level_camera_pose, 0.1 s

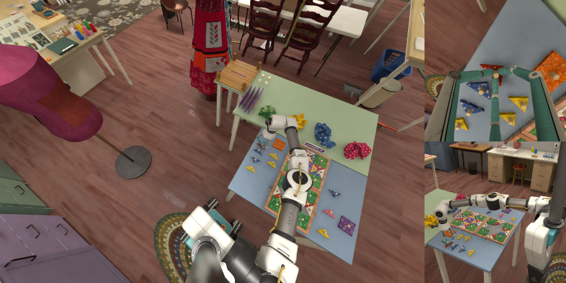R 354 1018 492, 0 100 0, 90 0 -44, 8, tips 0 -9 199, 11 6 199, -9 5 199. Base. Camera 1039, -1 89 45, 100 1 0
R588754373500600500590500456008t500500500i500500500m500500500 B500500500

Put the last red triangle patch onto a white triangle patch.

R589753373500600500590500456000t500504499i494497498m506497498
